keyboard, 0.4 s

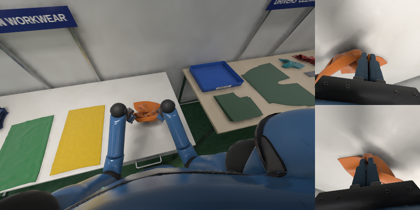R 29 681 370, -10 97 24, -56 15 -81, 6. L -175 663 354, 5 95 32, -82 -14 55, 8. Base. Head -12 55. Camera 1622, 0 82 57, 100 0 0

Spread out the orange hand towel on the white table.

R> a10 r71 w34 i9 j4 L> a23 r62 w27 i7 q1
